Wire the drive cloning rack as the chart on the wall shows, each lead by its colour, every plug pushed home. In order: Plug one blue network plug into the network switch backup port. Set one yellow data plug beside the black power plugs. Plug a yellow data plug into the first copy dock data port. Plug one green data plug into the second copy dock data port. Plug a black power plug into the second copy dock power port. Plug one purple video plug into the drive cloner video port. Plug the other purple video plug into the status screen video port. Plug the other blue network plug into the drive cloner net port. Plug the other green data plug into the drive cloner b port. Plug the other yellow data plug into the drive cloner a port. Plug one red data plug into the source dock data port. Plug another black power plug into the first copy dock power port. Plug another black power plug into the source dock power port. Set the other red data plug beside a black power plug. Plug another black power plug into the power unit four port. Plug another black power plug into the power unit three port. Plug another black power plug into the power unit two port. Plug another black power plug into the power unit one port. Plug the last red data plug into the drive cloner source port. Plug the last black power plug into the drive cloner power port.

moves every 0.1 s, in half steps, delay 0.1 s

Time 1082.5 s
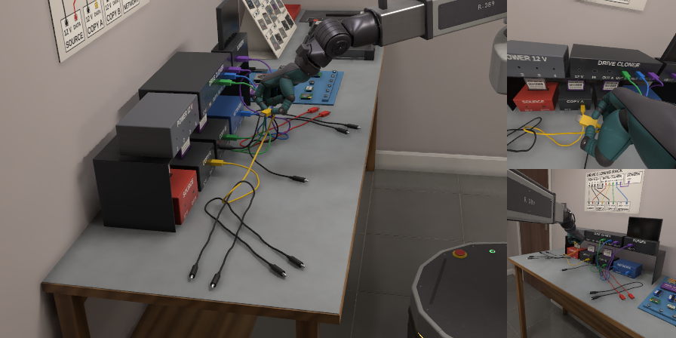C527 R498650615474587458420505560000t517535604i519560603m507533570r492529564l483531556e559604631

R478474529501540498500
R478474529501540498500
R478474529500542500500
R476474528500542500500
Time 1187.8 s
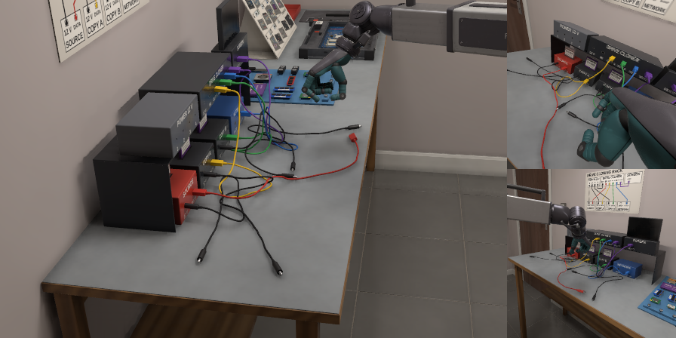C527 R532655638502594465400504506010t518527604i518568605m506536587r492532578l482532570e578605641

R433552443490506501500
R445578468494504503500
R460592490496504503500
R473592504
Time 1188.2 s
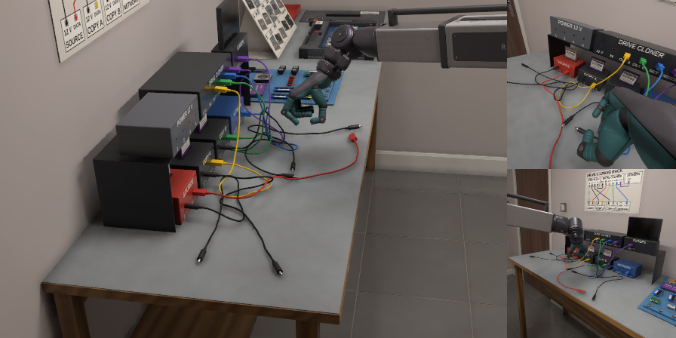C527 R519667627500591459400504509010t518527604i518568605m506536587r492532578l482532570e567614633

R483580507
R491562504
R495546502
R497524501
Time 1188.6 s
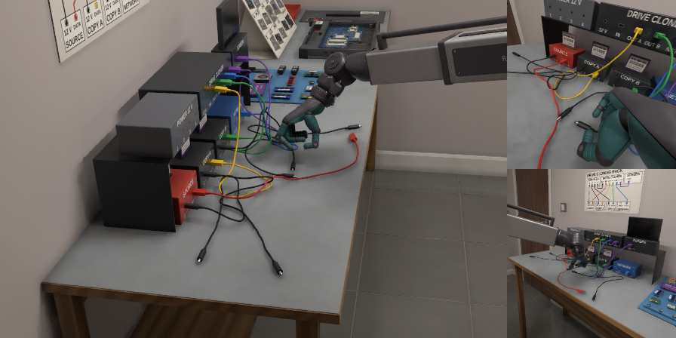C527 R516682628499591459401504510010t518527604i518568605m506536587r492532578l482532570e563629634

hold
hold
hold
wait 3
R492512498499502497500
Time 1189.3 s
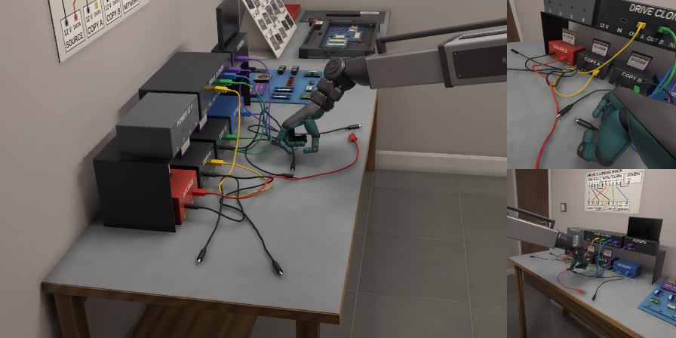C527 R516684628499591459401503510010t518527604i518568605m506536587r492532578l482532570e563631634

R486522497
R484532496501504498500
R486534497
R492532498500502500500
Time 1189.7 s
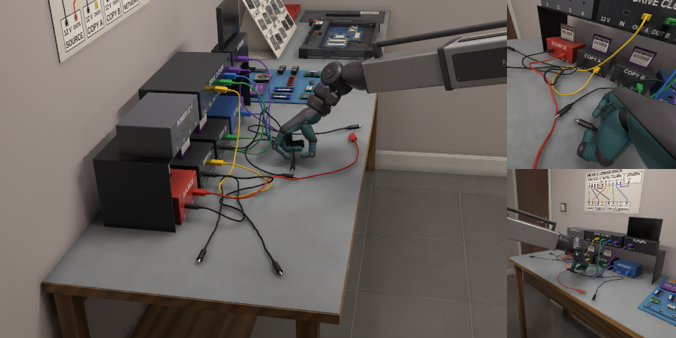C527 R514688627500591459401505512010t518527604i518568605m506536587r492532578l482532570e560635633

R497528501
R500516500
R502510501
hold
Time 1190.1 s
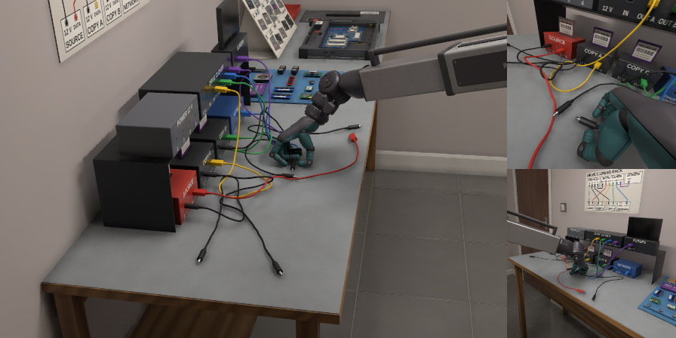C527 R512692627499591459401504512009t518527604i518567603m506536587r492532578l482532570e559639633

Ri499502503
Rt500502500i499501502
R502506501t500505500i500498502
hold
Rt500504500i500497501
Ri500497501
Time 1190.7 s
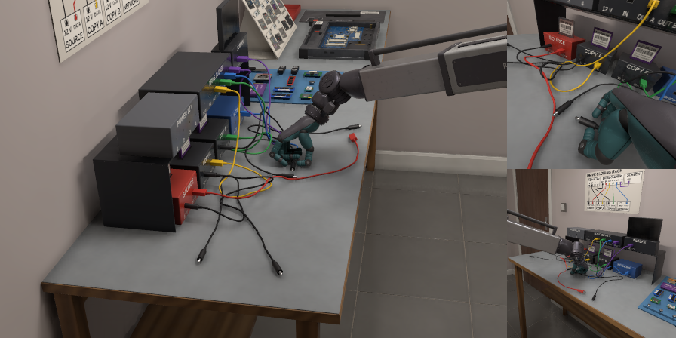C527 R512692627498591459401504513005t518531604i519567604m506536587r492532578l482532570e559639633

Rt500502500i500497501
R503510499
R503512499t500502500i500496501
Rt500502500
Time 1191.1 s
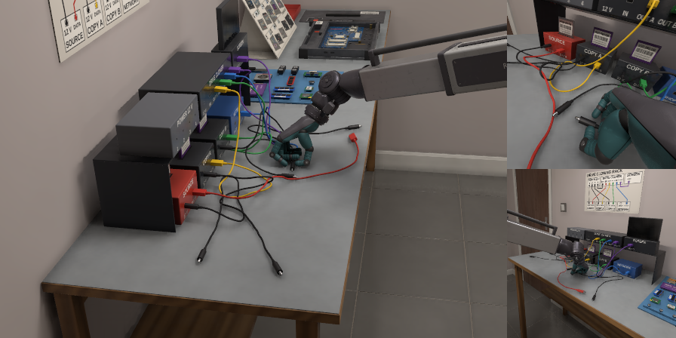C527 R512692627498591459401504513002t518533604i519566604m506536587r492532578l482532570e559639633

Rt500502500
Rt500502500
Rt500502500i500496501
Rt500497500
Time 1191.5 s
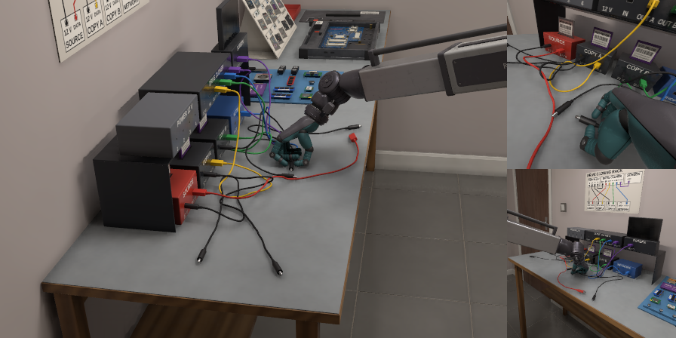C527 R512692627498591459401504513000t518535604i519565604m506536587r492532578l482532570e559639633

hold
Ri500496500
hold
R504508500
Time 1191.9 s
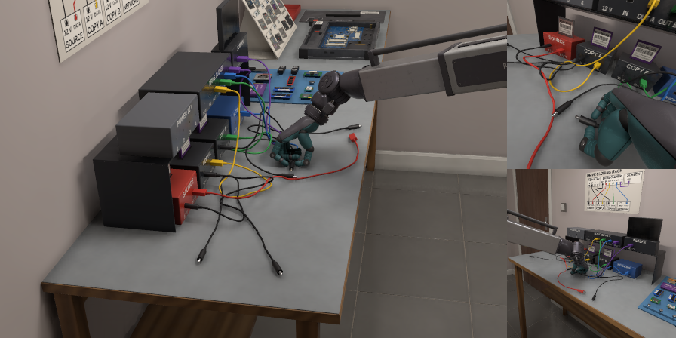C527 R512693627498591459401504513001t518533604i519563604m506536587r492532578l482532570e559639633

Ri500497501
Ri500497501
Ri500497501
Ri500496500
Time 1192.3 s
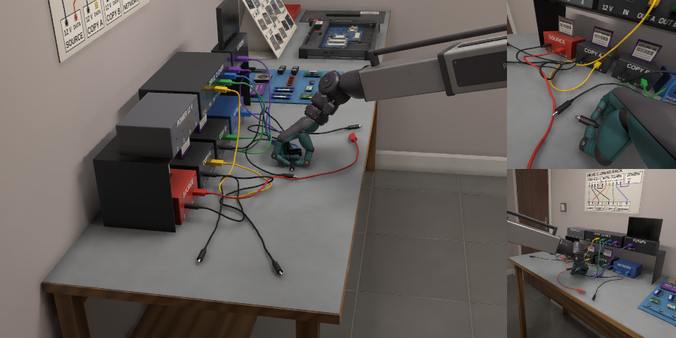C527 R512693627499591459401504513000t518534603i519559603m506536587r492532578l482532570e559639633

R503500499i499501501
R503488499t500506498i501495498m500499498r500499498l501500499
R500468500t501514494i502489493m500498496r500499496l501499496
R500446500t501516492i503486491m500498496
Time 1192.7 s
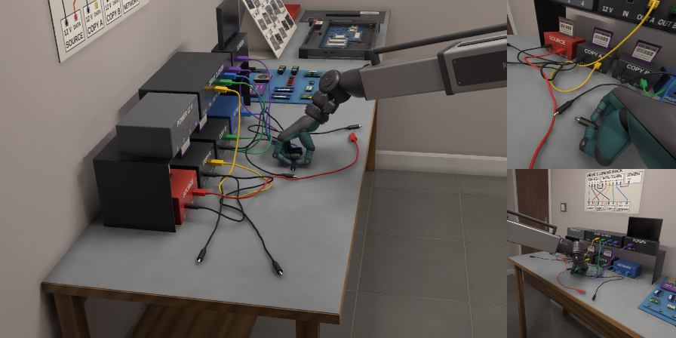C527 R513691627499591459401505512000t518535603i520556603m506536586r492531578l482532570e559638633

R500428500500502500500t501510496i501491495m500498496r500499496l502499496
R500410500t499496504i498501503m500502503r499500502l500501504
R498398499500504500500t500499503
R497392494t500501502
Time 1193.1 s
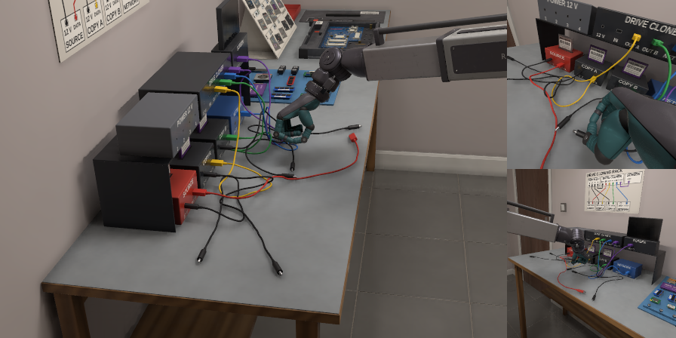C527 R513674627499591460401505514000t517540603i520552602m506535584r491531576l483531568e560625632

R488396480500506500500t500503501
R473410454497508501500t500504500
R460432431497510501500t501505496i501494495m500500499r500500498l500500499
R451452414500512500500t502512491i503488490m500498496r501499496l501499497
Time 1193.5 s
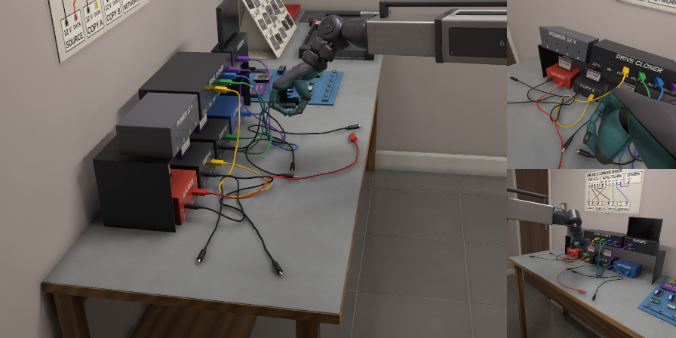C527 R510656622497591460402504518000t517541604i520553603m506536586r491531579l482532570e559607626

R447464408500514500500t503517486i504483485l502499496
R446466405499514502500m500498496r500499496l502499496
R446468407499512502500i504485488m500498496r500499496l502500496
R447468408500512500500m500499496r500499496l501499496
